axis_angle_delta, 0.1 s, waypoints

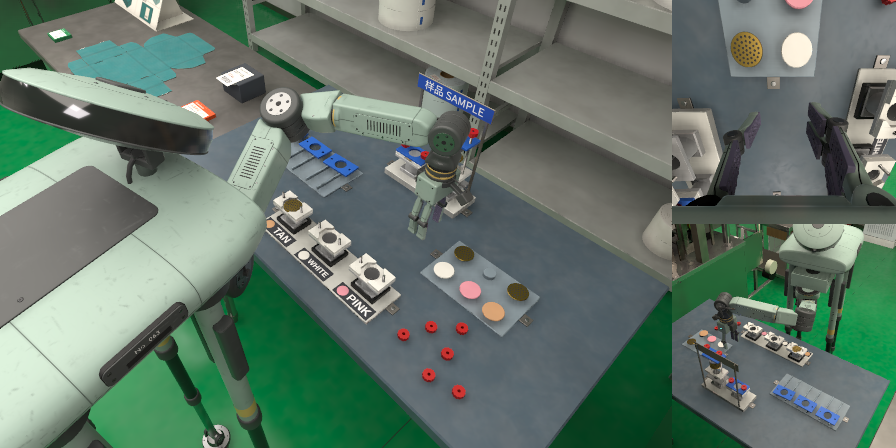R 622 -266 102, -4 1 -100, -98 21 4, 60. Base. Camera -110 -538 899, 55 40 -73, 59 -81 0

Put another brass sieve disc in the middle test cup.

position: 1.1 -2.8 -0.8; rotation: -0.03 1.00 0.04 0.9
base: 0.0 0.0 0.0
